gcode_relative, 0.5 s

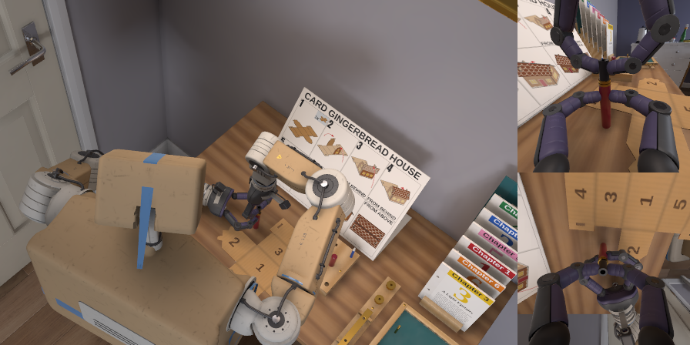R 396 -66 95, 0 2 -100, -97 25 1, 7, tips 0 -13 129, 0 11 130. L 400 -73 65, 12 -99 -3, -99 -12 0, 9, tips 0 15 130, 0 -11 130. Base. Camera -429 -382 1628, 51 20 -84, 47 -88 8

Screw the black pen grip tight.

T1 G91 G1 X1.0 Y0.2 Z-0.3 A-0.6 B0.9 C-60.5 S0.0
T2 G91 G1 X0.0 Y0.0 Z0.0 A0.0 B0.0 C0.0 S0.0
